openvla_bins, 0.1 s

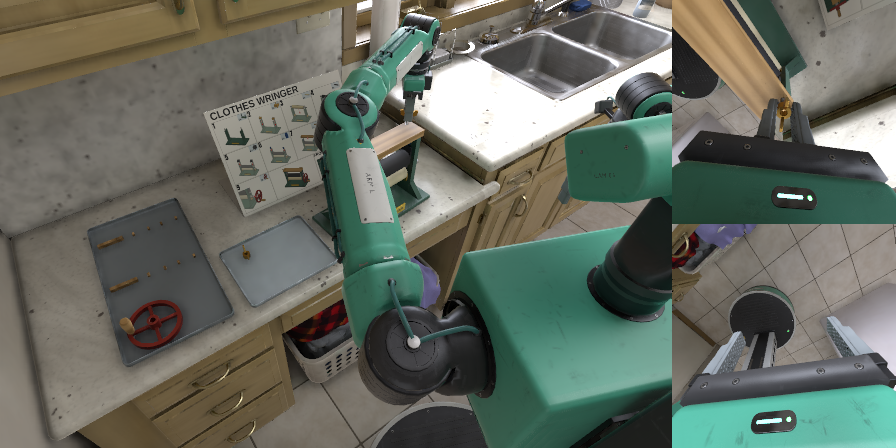R 519 -64 847, 0 68 73, 98 -15 13, 110. L 188 -287 1088, 1 69 73, 9 -72 68, 18. Base. Camera 856, 0 -68 -73

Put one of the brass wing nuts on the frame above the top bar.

128 128 128 128 128 128 255 128 130 130 128 128 128 34 128 128 128
